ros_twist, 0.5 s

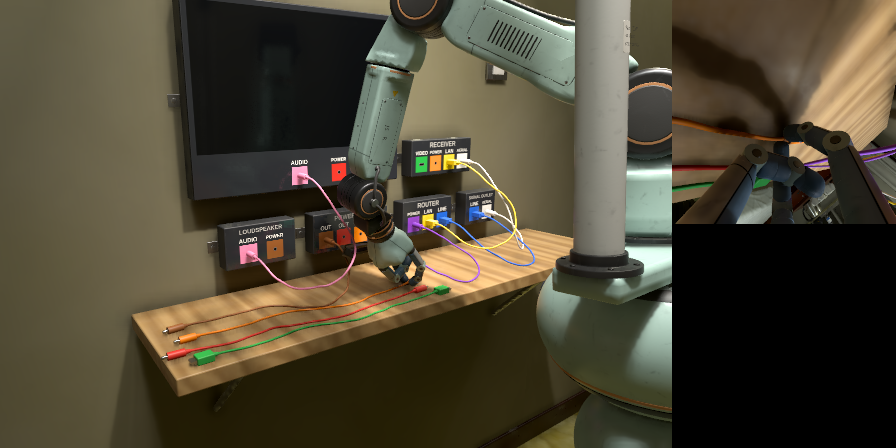R 409 64 811, 10 -57 -82, 14 -81 58, 17, tips 0 28 102, 10 2 144, -10 2 144. Base. Camera -368 763 1171, 81 -54 -22, -56 -83 -1

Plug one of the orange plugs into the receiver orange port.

twist: {linear: {x: 0.000, y: 0.000, z: 0.000}, angular: {x: 0.00, y: 0.00, z: 0.00}}
gripper: {position: 0.017}
thumb: {thumb_x: 0.000, thumb_y: 0.000, thumb_z: 0.000}
index: {index_x: -0.002, index_y: 0.004, index_z: 0.000}
middle: {middle_x: 0.004, middle_y: 0.001, middle_z: -0.004}
cmd_vel: {linear: {x: 0.000, y: 0.000}, angular: {z: 0.000}}
